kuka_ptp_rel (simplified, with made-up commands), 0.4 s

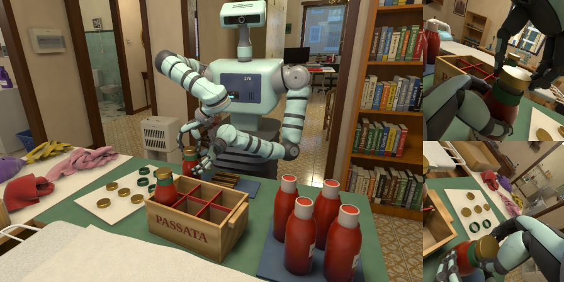R joints 110 23 -102 78 -126 128 -69, 486 -60 194, -3 -1 -100, 8 -100 1, 37, tips 10 15 104, 18 65 105, 3 65 105. L joints 22 4 -45 108 -11 -74 141, 483 -58 126, 56 -72 -42, -79 -62 1, 58, tips 11 -5 105, 17 -74 106, 4 -77 105. Torso joints 280. Base. Camera 1214 334 534, -86 -37 -36, -38 92 -3

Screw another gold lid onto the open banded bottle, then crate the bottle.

R: PTP_REL {A1 -4.72, A2 -4.68, A3 0.80, A4 -23.02, A5 9.98, A6 14.97, A7 18.15}
R: GRIP(22.2)
R: SET_thumb({thumb_x 0.0, thumb_y -1.0, thumb_z 0.5})
R: SET_index({index_x 0.5, index_y 1.1, index_z 0.5})
L: PTP_REL {A1 -0.09, A2 0.02, A3 -0.06, A4 0.09, A5 -0.08, A6 0.00, A7 0.02}
L: GRIP(43.3)
L: SET_index({index_x 0.4, index_y -0.9, index_z 0.0})
